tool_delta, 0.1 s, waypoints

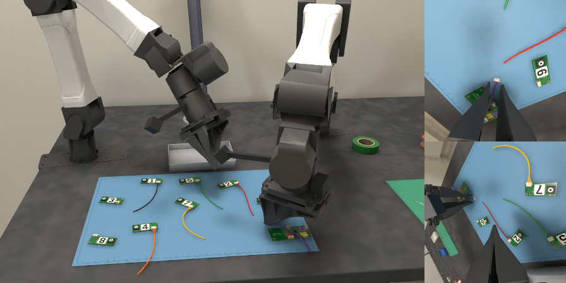R 2 386 683, 47 79 -39, -75 59 28, 0. L 103 445 595, 4 100 5, 55 -6 83, 16. Camera 461, 0 44 90, 100 0 0

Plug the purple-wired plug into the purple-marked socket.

R500500500500500500500 L500500503
